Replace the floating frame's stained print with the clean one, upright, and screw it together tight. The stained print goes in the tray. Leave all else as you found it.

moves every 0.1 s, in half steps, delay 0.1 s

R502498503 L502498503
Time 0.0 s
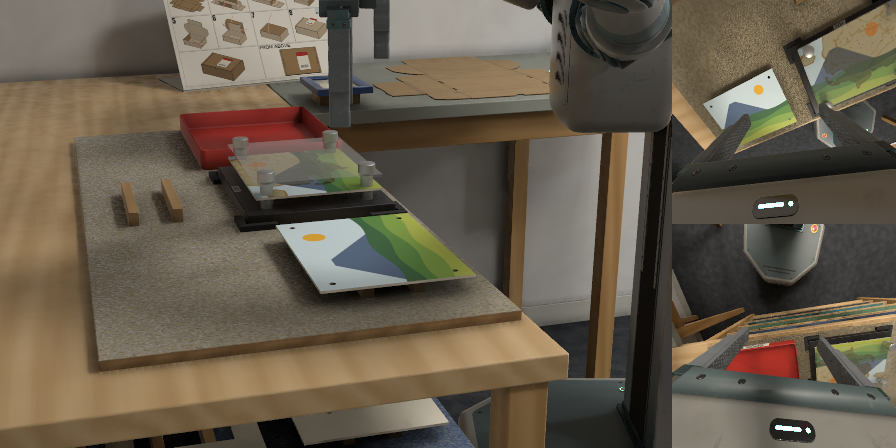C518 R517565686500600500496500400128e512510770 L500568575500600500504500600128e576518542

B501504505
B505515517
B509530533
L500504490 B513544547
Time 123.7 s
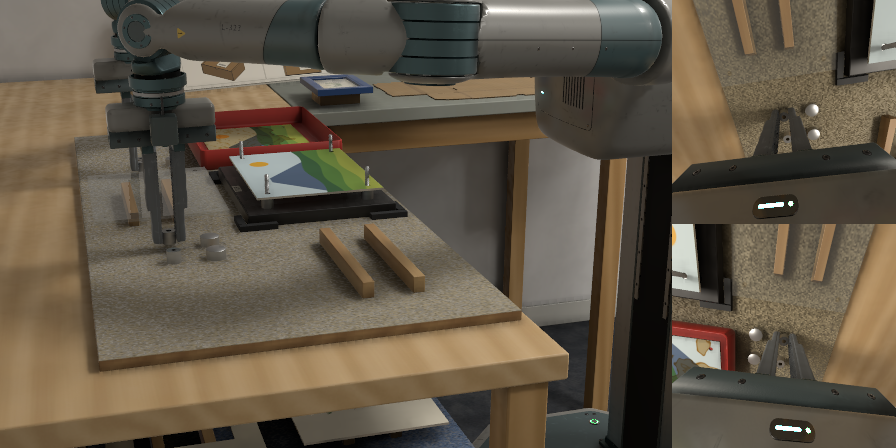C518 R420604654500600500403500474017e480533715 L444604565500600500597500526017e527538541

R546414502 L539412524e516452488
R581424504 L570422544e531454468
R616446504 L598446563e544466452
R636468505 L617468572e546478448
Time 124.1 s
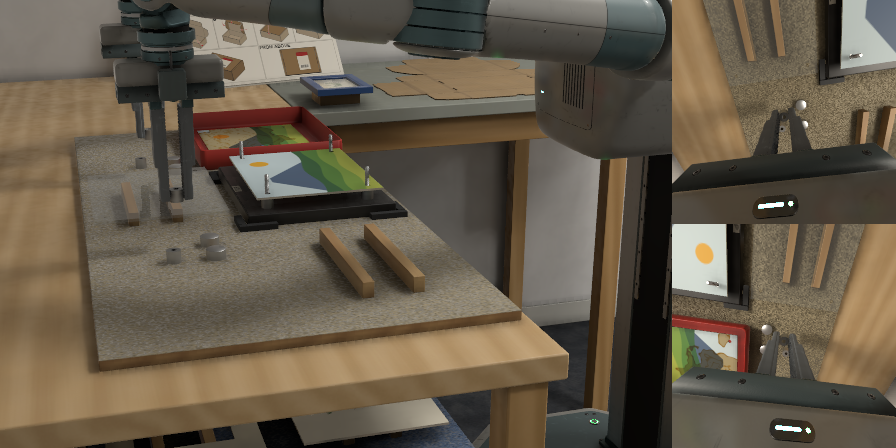C518 R426591653500600500403500474017e482524719 L449591568500600500597500526017e529530539

R646486505 L626488578e544486452
R650496504 L628496581
R652498503 L628500581
R654500504 L629500583
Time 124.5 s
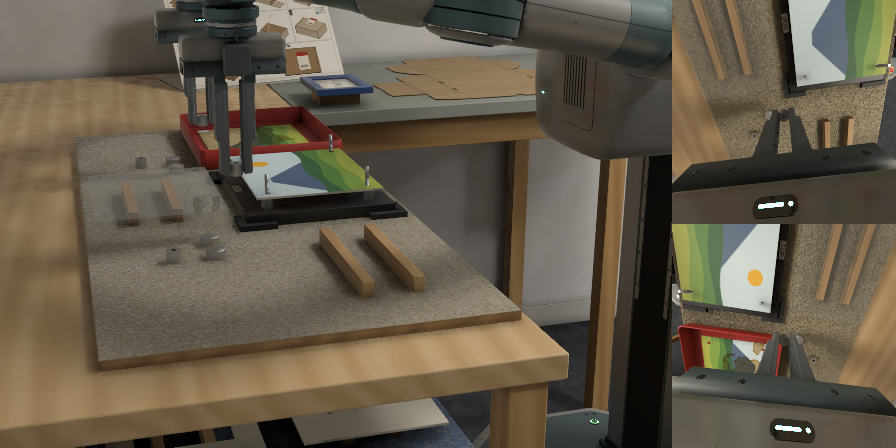C518 R448587653499600500403499474017e485519731 L468587579499600499597501526017e537526530

R653498505 L629500583
R653500505e511478519 L629500583e515488487
R653500505 L628498581e509484496
R647502504 L624500579e504482502
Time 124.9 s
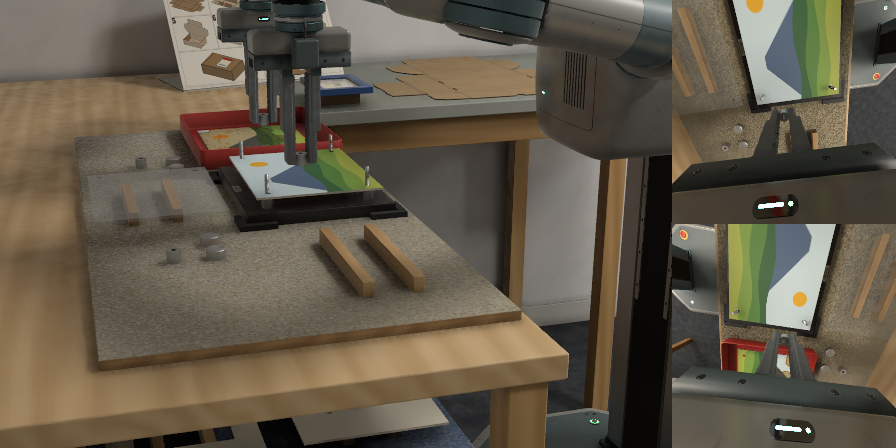C518 R472587653499600500403499474017e487515737 L488587592499600499597501526017e542524526

R623510504 L605510565
R592520501 L578520548
R554518501 L548520530
L523514515
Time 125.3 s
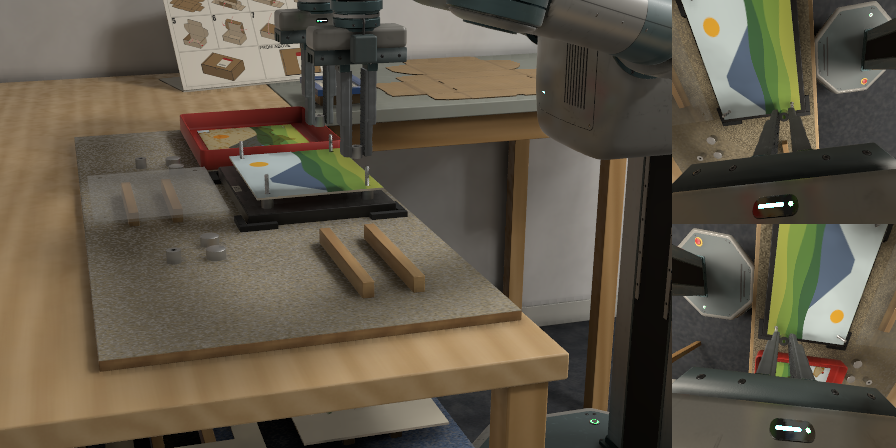C518 R493588653499600500403499474017e488512738 L506588602499600499597501526017e542522526

R510504500
hold
hold
hold
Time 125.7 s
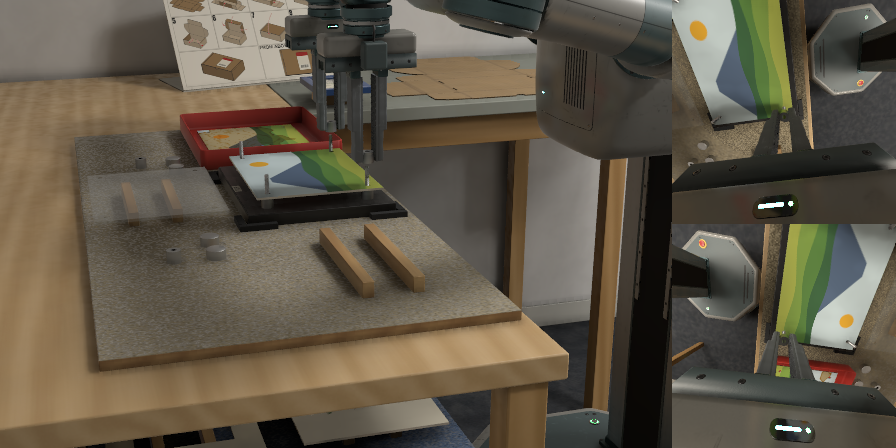C518 R496590653500600500403500474017e488513737 L509590604500600500597500526017e542523526

R502504499 L500504500
R502510499 L500510500
R502514499 L502514499
R503512500 L503512500
R503508500 L503508500
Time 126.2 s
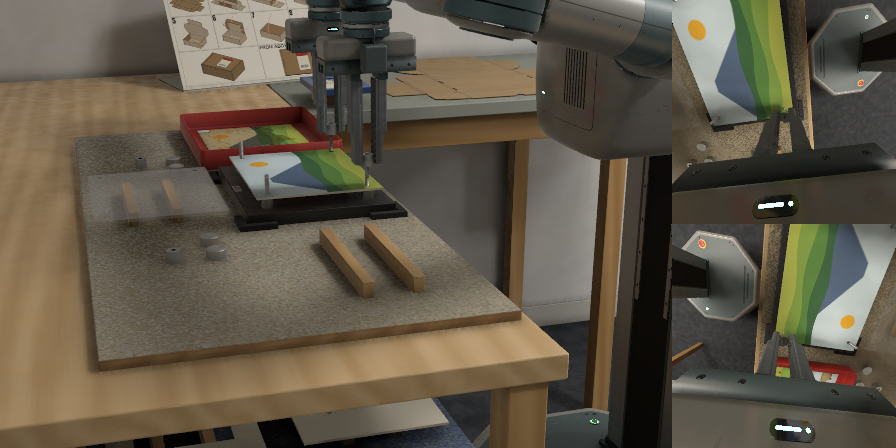C518 R496592653500600500403500474017e487513737 L509592604500600500597500526017e542524526

hold
hold
hold
R501512502 L501512502
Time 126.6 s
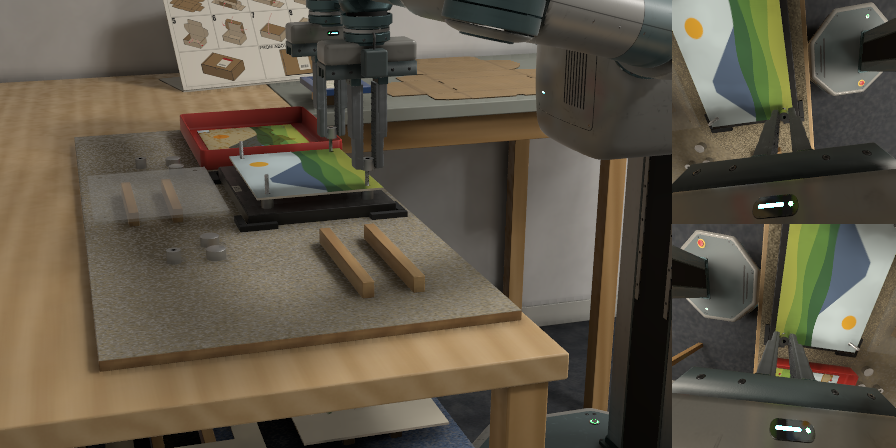C518 R496593653500600500403500474017e487514737 L509593604500600500597500526017e542524526

R501524502 L501524502
R501532502 L501530502
R503530500 L501528502
R503520500 L503518500
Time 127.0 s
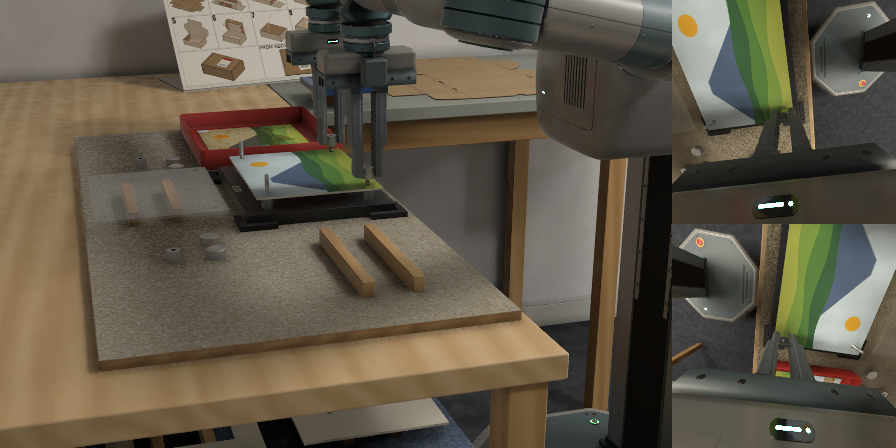C518 R496596653500600500403500474017e486516737 L509596604501600500597500526017e541526526

R503508500501500502514 L503510500500500500514
hold
hold
hold
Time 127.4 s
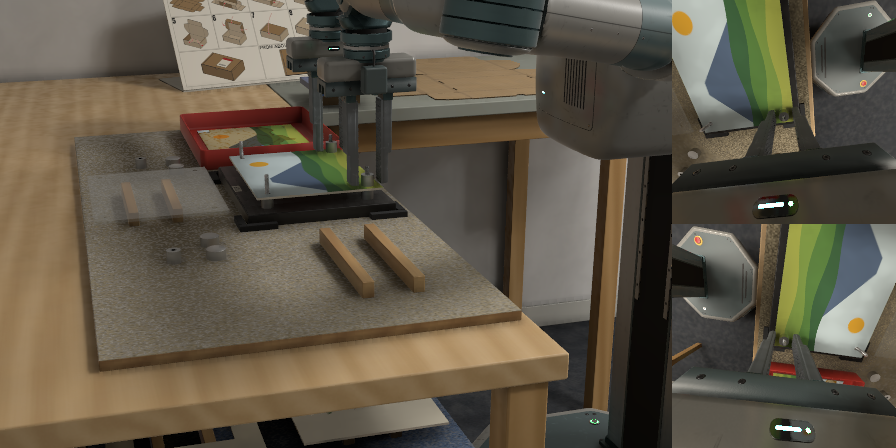C518 R496598653500600500403500474031e486517736 L509598604500600500597500526031e541528526

R503496500 L503494500
R503478500 L503476500
R503456500 L503456500
R501442502 L501442502
R498440501e512468506 L499440498e508464504
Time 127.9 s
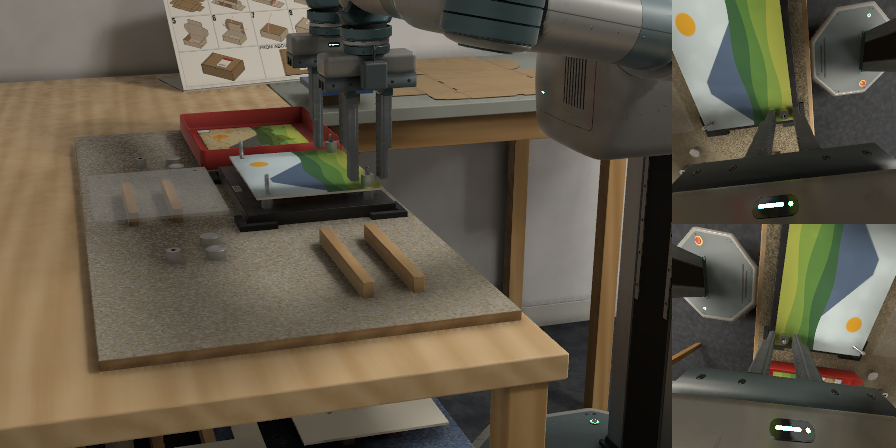C518 R496596653500600500403500474031e486516736 L509596604501600500597499526031e541526526

R476456505e507484510 L482456485
R451476507e502500513 L464476467
R418492512e497516517 L438492443
R392500517e495522518 L419500427
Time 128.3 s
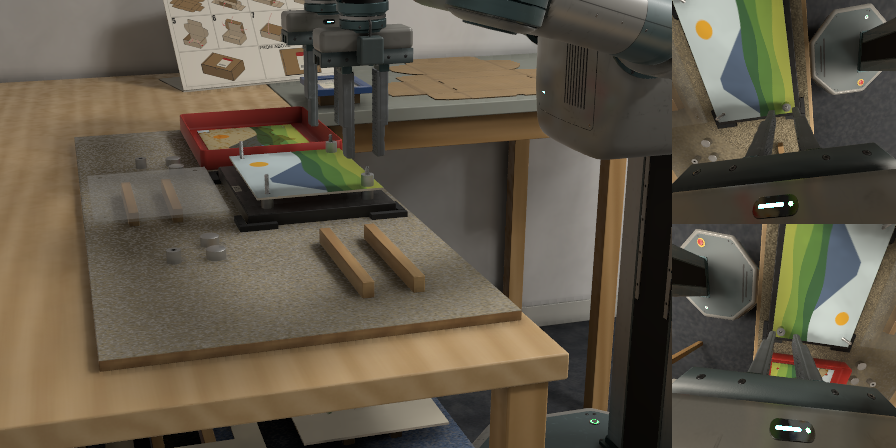C518 R493588653500600500403500474031e488512738 L507588602500600500597500526031e543522525

R376502519e495524513 L407502416
R371502522e494526509 L403502412
R370502521e493526500 L402502410
R369502522e490524490 L402502410
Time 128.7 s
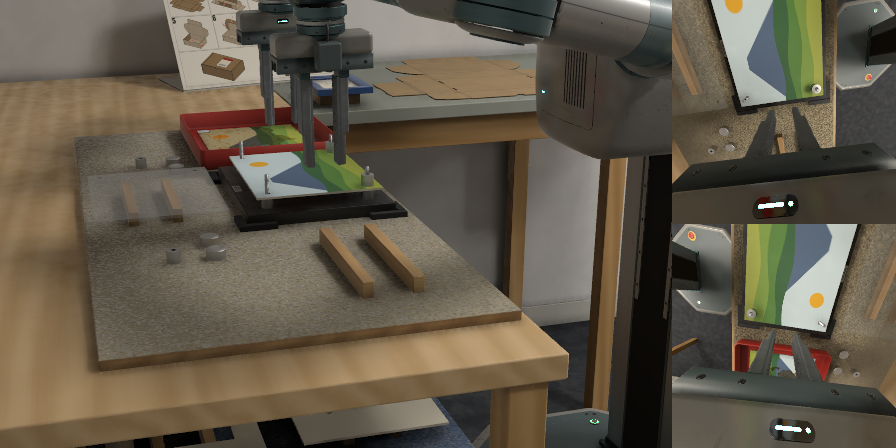C518 R474588657501600500403501474031e487516740 L492588590501600501597499526031e544525523

R367502520e490524485 L402500410
R367502520e488524476 L401500411
R369500519e487522465 L401500411
R369500522e486522456 L401502411
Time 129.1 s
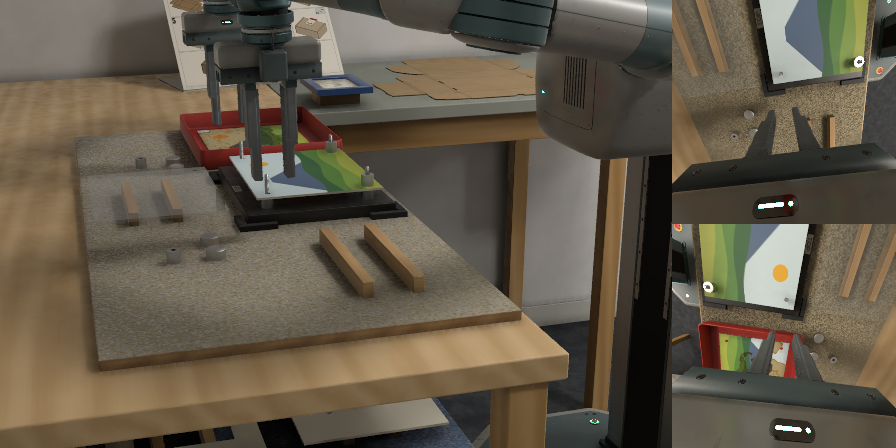C518 R452589660501600500403501474031e486519739 L475589575502600501597498526031e542527524

R367502520e485524444 L402502410
R371504518500500503500e485528437 L403506412
R381524518e483536431 L411524419498500504500
R398546515 L423546432
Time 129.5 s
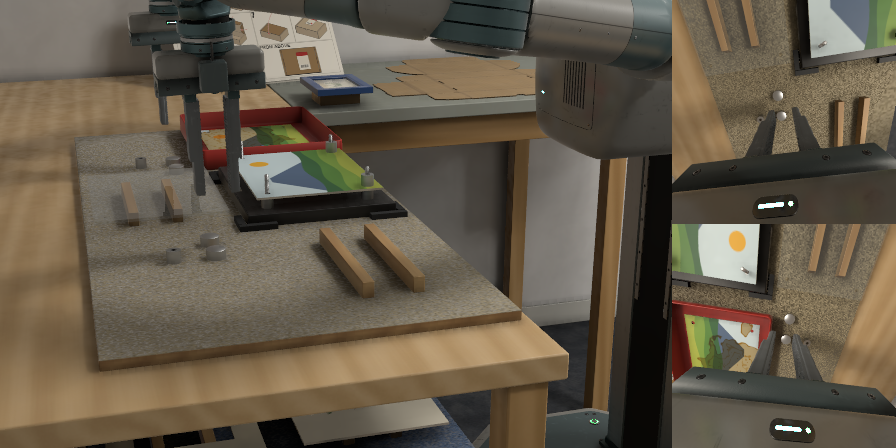C518 R431589664501600500403501474031e483523731 L458589561502600501597498526031e537529530

R432562511 L449562455
R465564505 L473562475
R490544502 L491544491
R498522501
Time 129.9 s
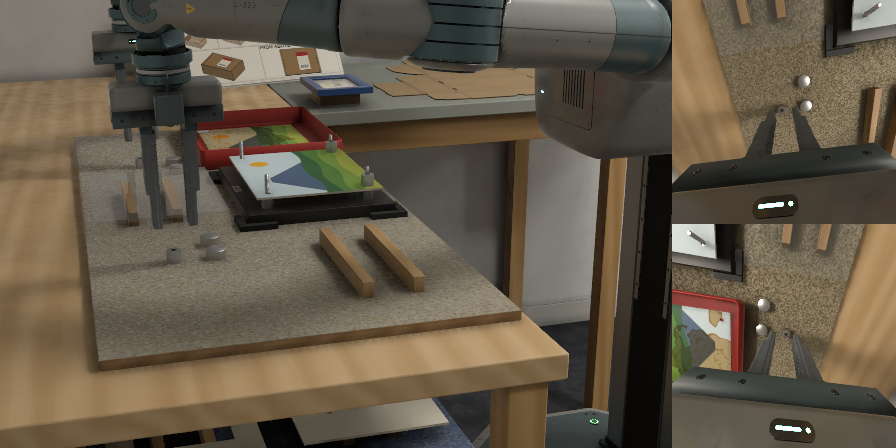C518 R417598667501600500403501474031e481529724 L448598552501600501597499526031e531534535

hold
hold
hold
hold
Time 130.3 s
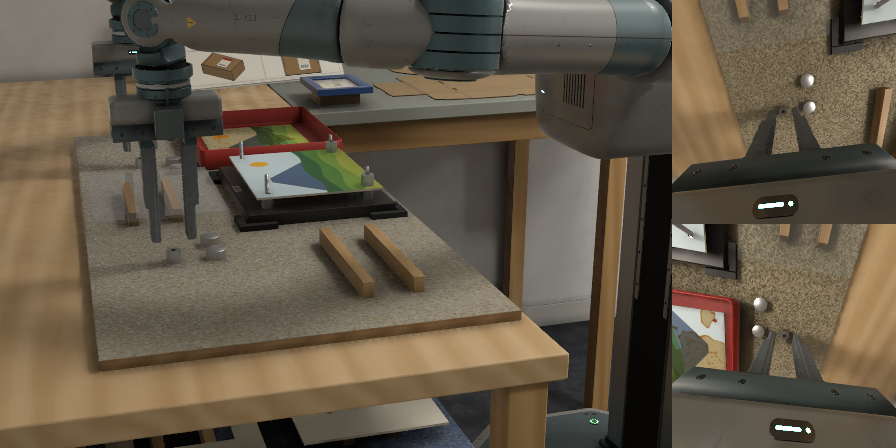C518 R417601667500600500403500474031e481531724 L448601552500600500597500526031e532536534

hold
R502512499 L501512502
R502526499 L500526500
R502536499 L500536500
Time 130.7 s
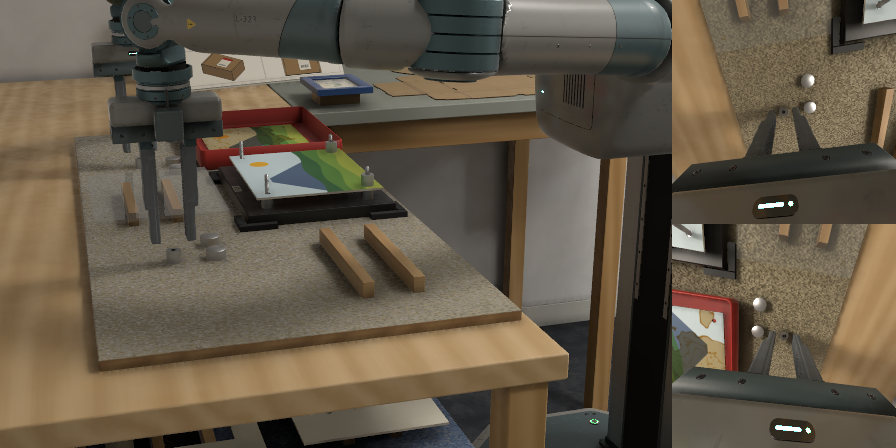C518 R417602667500600500403500474031e481531724 L448602552500600500597500526031e532536534

R502534499 L500534500
R503524500 L503524500
hold
hold
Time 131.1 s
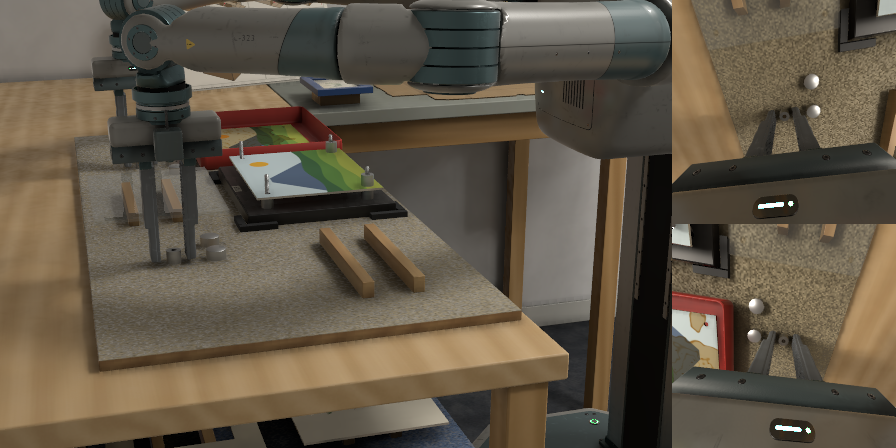C518 R417608666500600500403500474031e480534724 L447607552500600500597500526031e531540534

R503498500500500500482 L503498500500500500482
hold
hold
hold
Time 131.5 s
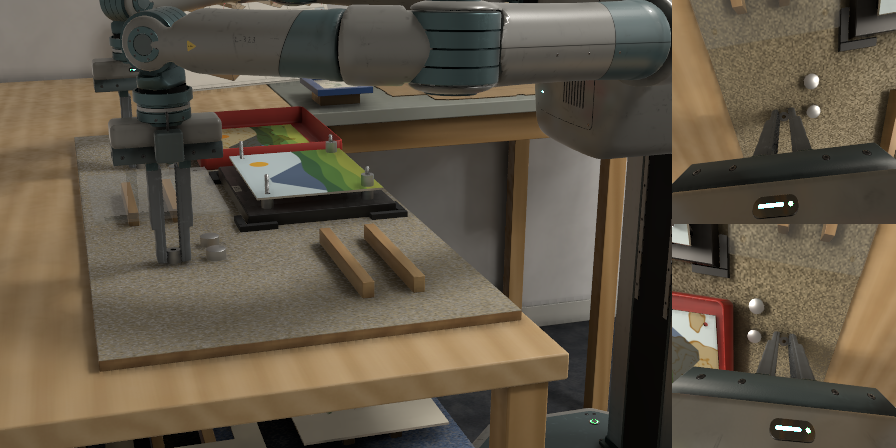C518 R417608666500600500403500474017e480535724 L447608552500600500597500526017e531540534

R503492500 L501492502
R501470502 L501470502
R503444500 L502444503
R504422499 L505422504e495460513
R514414495 L511414512e495456513
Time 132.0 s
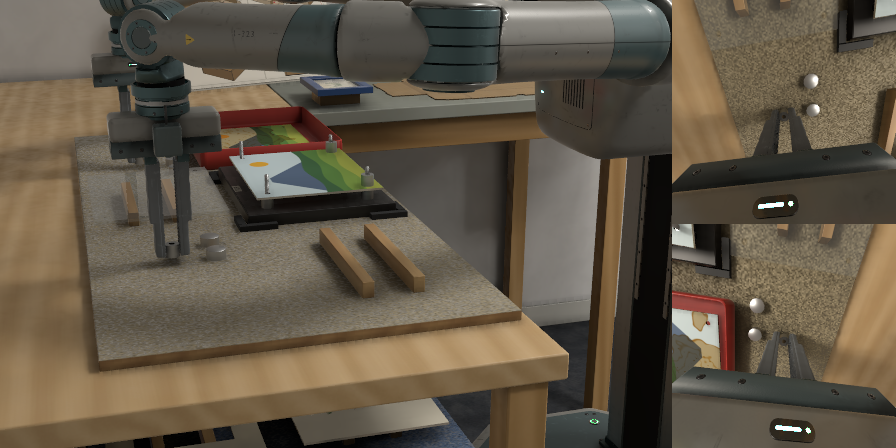C518 R416604666500600500403500474017e480533724 L447604552500600500597500526017e531538535

R540414484 L524414537e505452507
R570422468 L542422566
R601444456 L558444596
R620468447e510466517 L570468612
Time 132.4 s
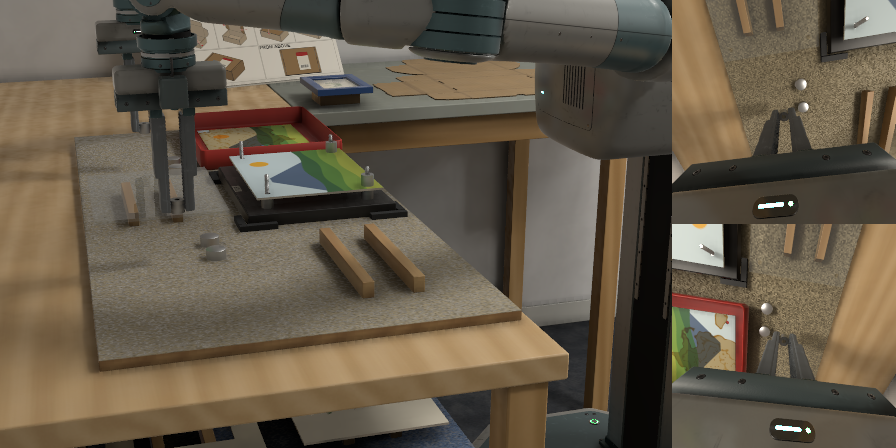C518 R421591664500600500403500474017e482526725 L450591557500600500597500526017e533530534

R631488442 L575488623
R633496438 L577496627
R634500440 L577500627e496490508
R629500441 L577502622
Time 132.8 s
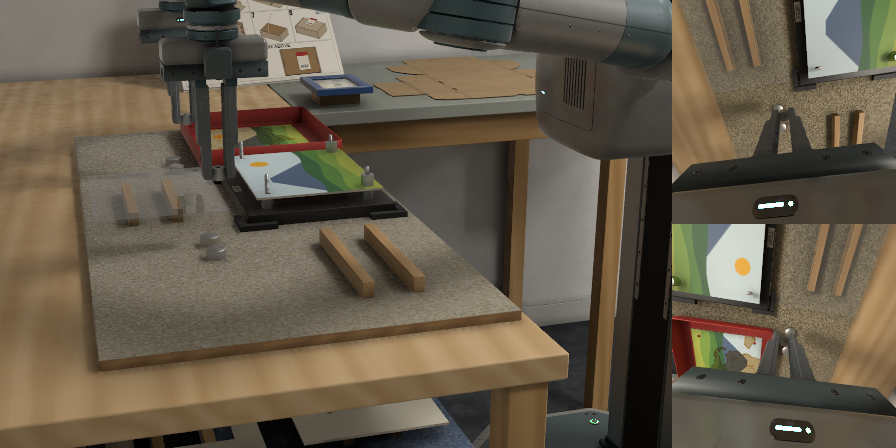C518 R440587654499600501403499474017e484520728 L462587575499600499597501526017e535527532

R607510451 L564510601
R581520465 L547520577
R548520478 L527520545
L513514522
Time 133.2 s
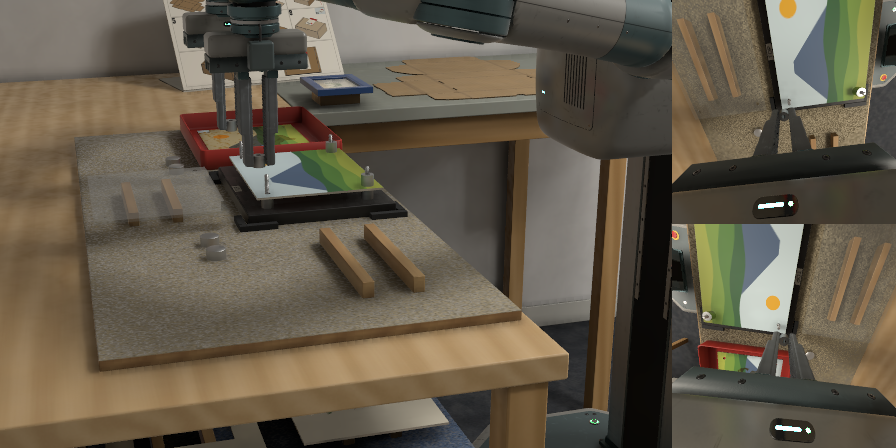C518 R458588645499600500403499474017e484518726 L473588592499600499597501526017e534526534

hold
hold
hold
hold
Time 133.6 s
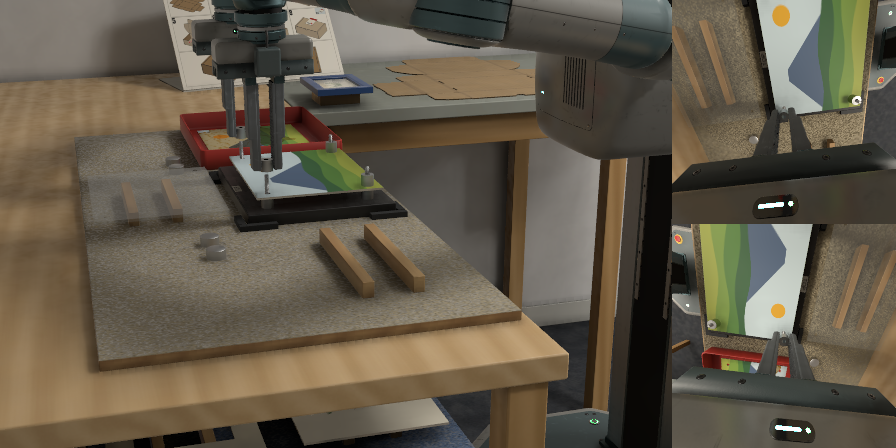C518 R461590644500600500403500474017e484518726 L474590595500600500597500526017e534527534

R501500502 L501498502
hold
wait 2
R503504500 L502502499
R502508499 L502508499
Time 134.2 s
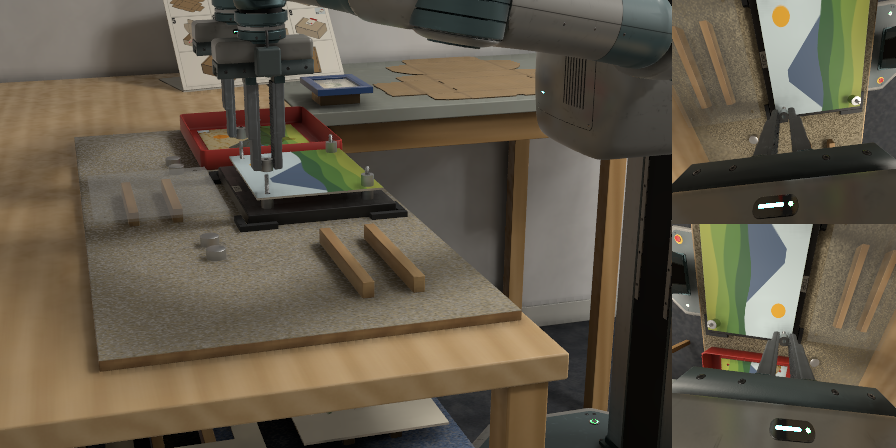C518 R461590644500600500403500474017e484519726 L474590595500600500597500526017e534527534

R502512499 L502512499
R502512499 L503514500
hold
L503504500
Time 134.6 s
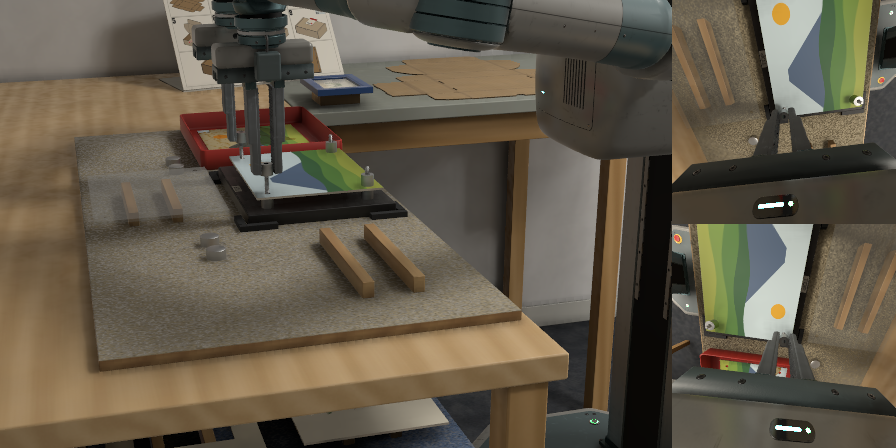C518 R461592644500600500403500474017e483520726 L474592594500600500597500526017e534528534

hold
hold
R503512500 L503510500
R503524500 L503522500
R503532500 L503530500
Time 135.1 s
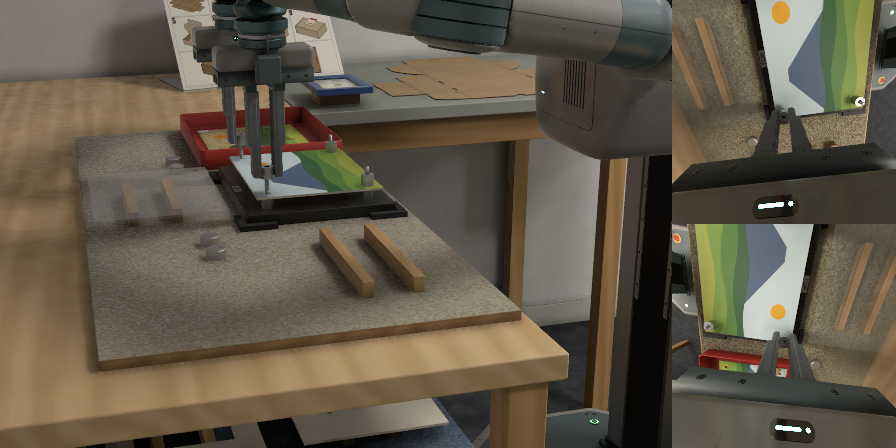C518 R461593644500600500403500474017e483520726 L474593594500600500597500526017e534528534

R503530500 L503530500
L503520500
R503508500500500500514 L501510502500500500514
hold
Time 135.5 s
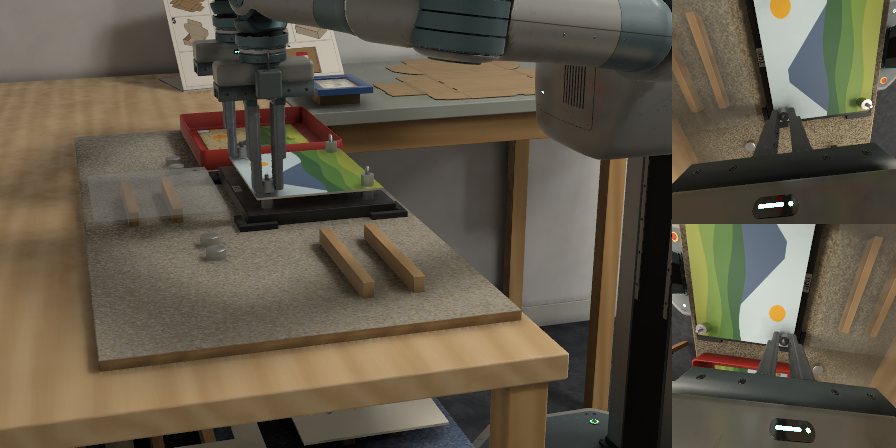C518 R461598644500600500403500474017e483523726 L474598594500600500597500526017e533531533

hold
L503498500
R501496502 L503494500
R501478502 L503476500
R501456502 L503456500e500472507
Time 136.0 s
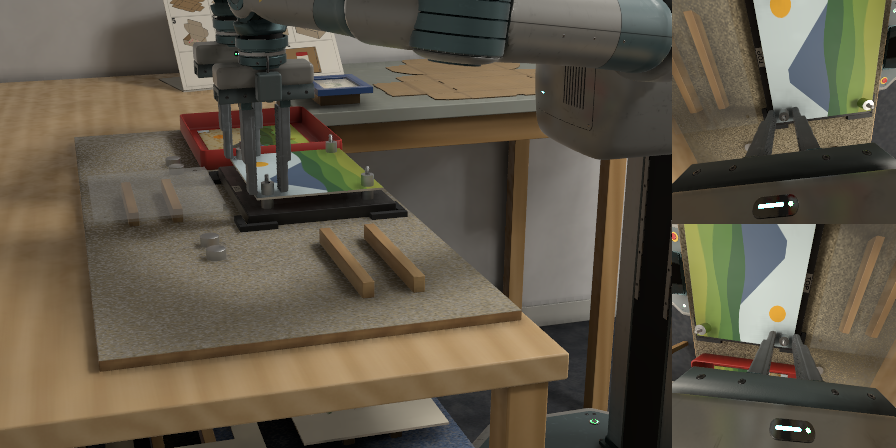C518 R461598644500600500403500474031e483523726 L474598594500600500597500526031e533532533

R501440502 L501440502e501464509
R498440501 L499440498
R480458499 L483458490
R454478498500500500504e500496483 L461478476500500500504
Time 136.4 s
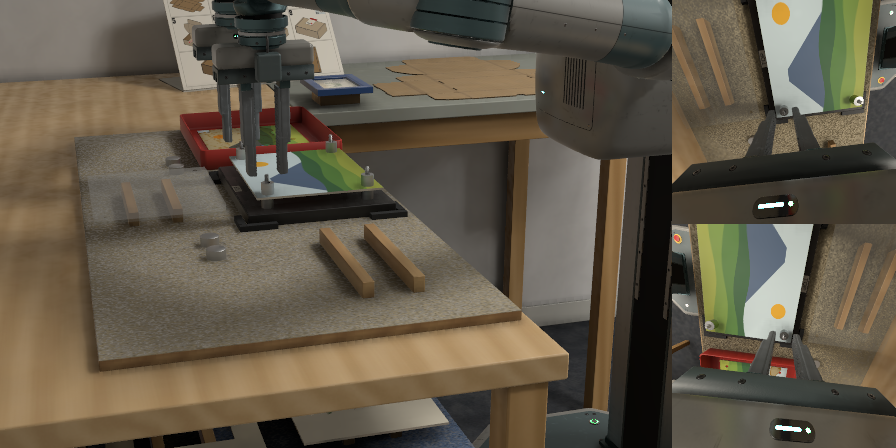C518 R461591644500600500403500474031e484519726 L474591594500600500597500526031e534527534

R423496495e496508471 L432496460
R399504495 L413504446
R384508496 L401508440
R377508496500500503504 L396508436498500501504
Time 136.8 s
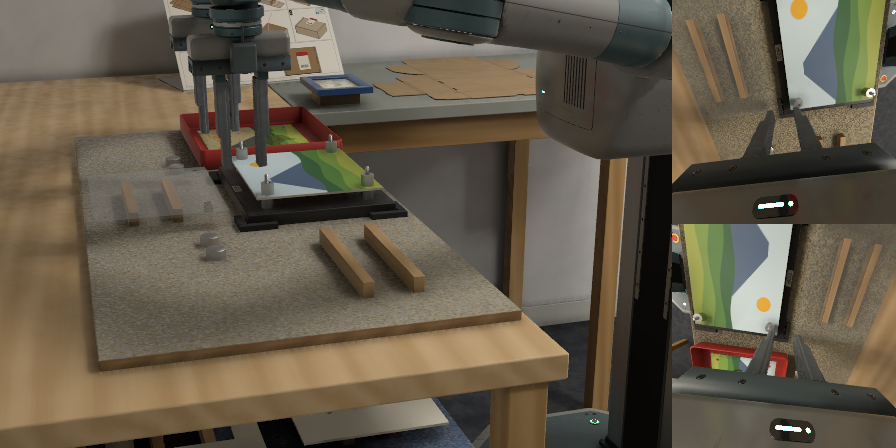C518 R450589643501600500403501474035e483519722 L465589589501600500597499526035e532527537

R377512496500500503500 L396510436
R384516496 L402516442
R414528497 L427530456e462526557
R446538499 L453538472e476522539
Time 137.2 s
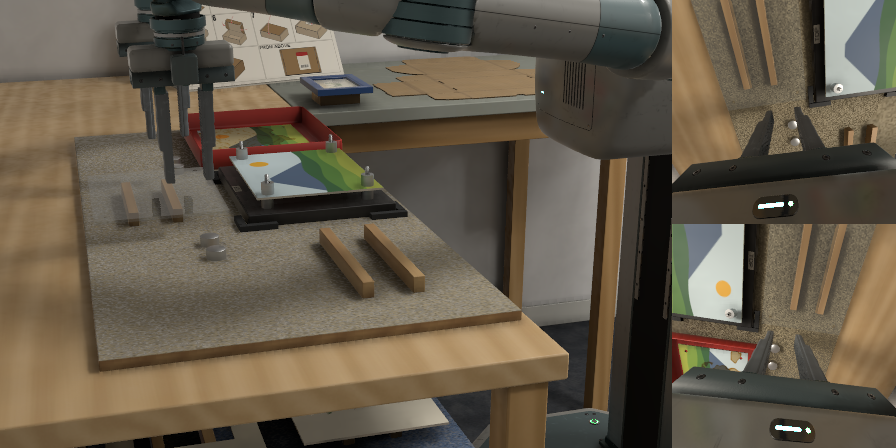C518 R430590643501600500403501474039e482524711 L447591580501600501597498526039e525530546

R476532500 L480532485e487518519
L493516493
hold
hold
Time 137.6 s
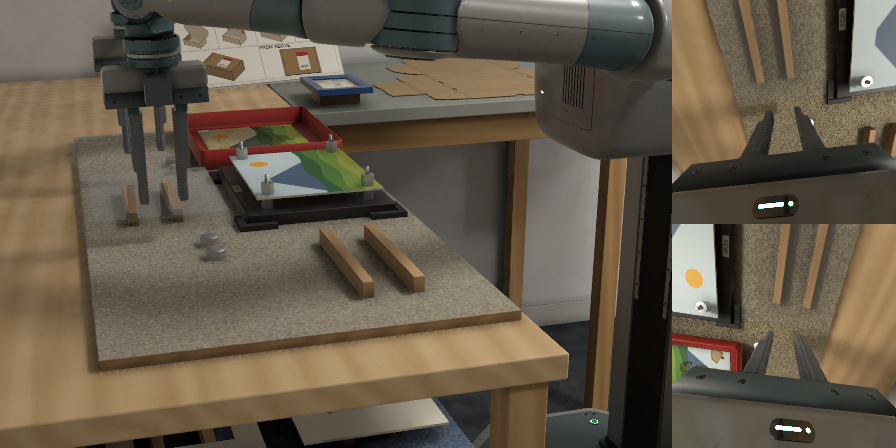C518 R423596643501600500403501474039e481528706 L441596576501600500597499526039e522533550

hold
hold
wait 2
R503518500 L502516503
R502536499 L502536503
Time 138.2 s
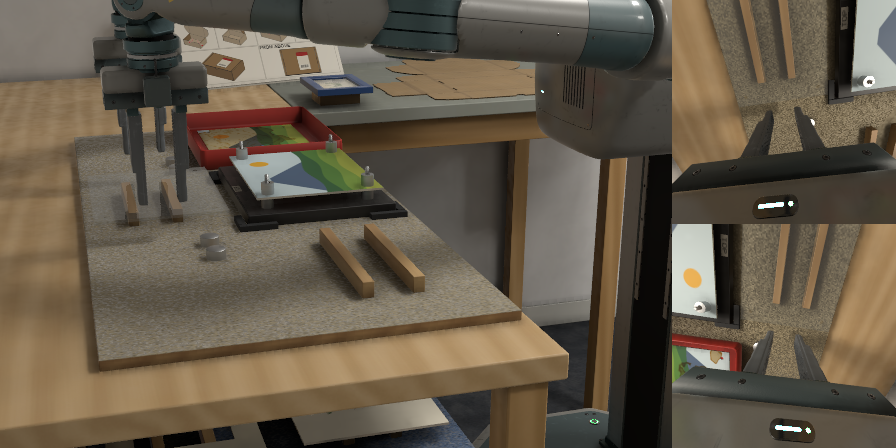C518 R423596643500600500403500474039e481528706 L441596576500600500597500526039e522533550

R502548499 L502548503
R503546498 L501548504
R506530491 L499532513
R508516484 L499514520
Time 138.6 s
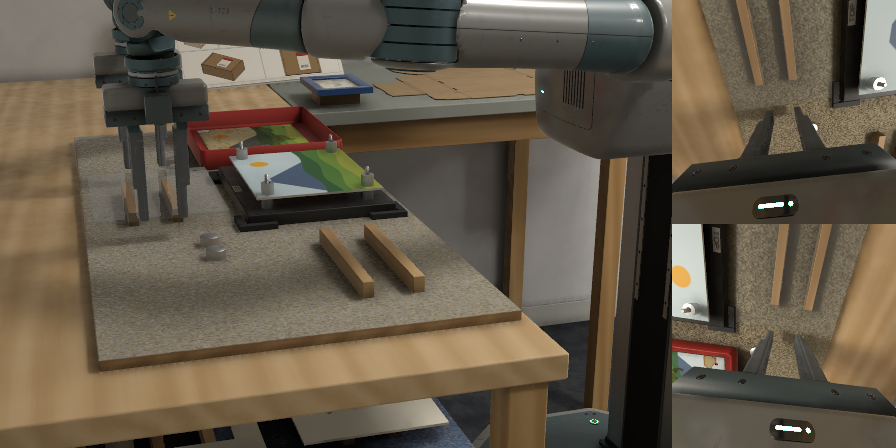C518 R423603642500600500403500474039e480532706 L441603576501600500597500526039e522536550

R508504484 L499502520
R506496491 L501494512
R506472491 L501472512
R507446490 L501446512
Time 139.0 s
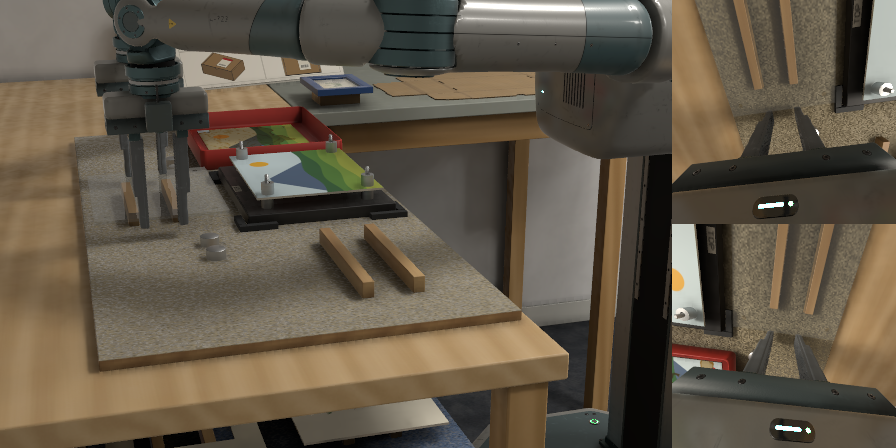C518 R423605641500600501403500474039e480533705 L441605577501600499597500526039e521538551

R513420494 L506422513
R527414496 L519414516e507454503
R561430506 L551430527
R596454518e503460574 L589454540
